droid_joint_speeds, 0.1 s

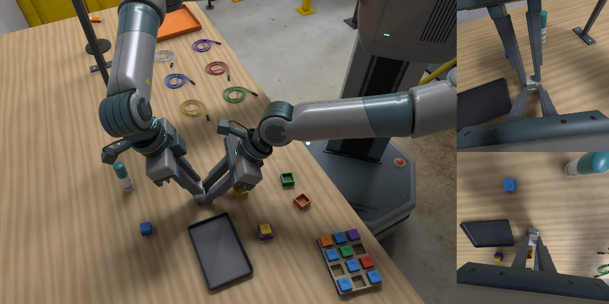R joints 104 55 -116 76 -58 82 -102, 622 -428 58, -16 31 -94, -90 -44 1, 21. L joints 89 -21 -105 61 -100 41 27, 612 -406 17, 27 -54 -80, -90 -44 0, 28. Torso joints 601. Camera 1004 -203 718, -58 -21 -78, -30 95 -3

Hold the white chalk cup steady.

[-0.04, 0.00, 0.00, 0.01, -0.01, -0.03, -0.01, 1.00, 0.00, 0.00, 0.00, 0.00, 0.00, 0.00, 0.00, 0.99, 0.000]
